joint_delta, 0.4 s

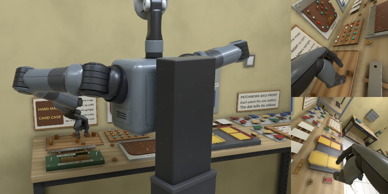R joints 107 121 -118 142 84 -111 168, 319 -457 222, 1 0 -100, -65 -76 0, 12, tips 16 26 123, 25 66 125, 6 44 75, -13 40 67. L joints 78 47 -94 93 92 -27 -7, 604 18 60, 0 -1 -100, -42 91 -1, 13, tips 17 -26 123, 25 -67 125, 6 -44 75, -13 -40 66. Torso joints 717. Base. Camera -787 705 578, 77 -61 -21, -62 -78 0

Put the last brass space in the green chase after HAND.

R499499499499499502500501t500500500i500501500m500500500r500500500 L495494501491500504488499t500500500i500499500m500500500r500500500 T501 B500500500
